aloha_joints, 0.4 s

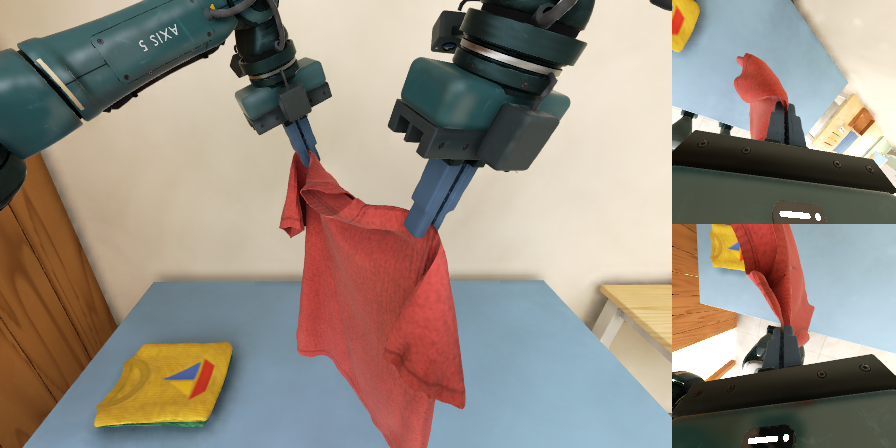R joints 128 37 -86 108 -58 90 -128, 369 -77 1314, 18 23 -96, 43 -89 -14, 2. L joints 112 14 -81 57 -79 90 -107, 591 41 1307, 27 -29 -92, 40 -84 38, 3. Torso joints 486. Base. Head 0 28. Camera 121 1 1442, 88 0 -47, 0 -100 0
[1.952, 0.249, -1.414, 0.991, -1.375, 1.573, -1.864, 0.02, 2.239, 0.651, -1.497, 1.881, -1.016, 1.563, -2.243, 0.02, 0.486, 0.000, 0.000, 0.000, 0.001, 0.489]

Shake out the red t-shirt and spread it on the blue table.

[1.952, 0.274, -1.417, 0.954, -1.366, 1.634, -2.028, 0.00, 2.247, 0.525, -1.511, 1.837, -1.000, 1.470, -2.071, 0.00, 0.486, 0.000, 0.000, 0.000, 0.001, 0.489]
